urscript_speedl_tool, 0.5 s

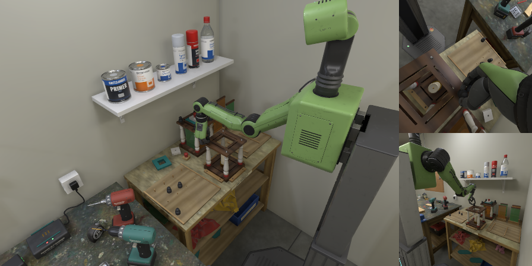R 4 829 1100, 27 83 50, -38 56 -73, 20, tips 14 29 124, 24 61 125, 6 67 126, -10 41 58. Base. Camera 1067, -3 58 81, 100 5 0

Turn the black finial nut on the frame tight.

speedl(in_tool([-0.008, -0.002, 0.002, 0.03, 1.20, 1.77]), a=5)
rq_move(246)
set_thumb([-0.001, -0.006, 0.003])
set_index([-0.001, 0.001, 0.000])
set_middle([0.000, 0.001, 0.001])
set_ring([0.000, 0.003, -0.002])
set_base([0.000, 0.000, 0.000])
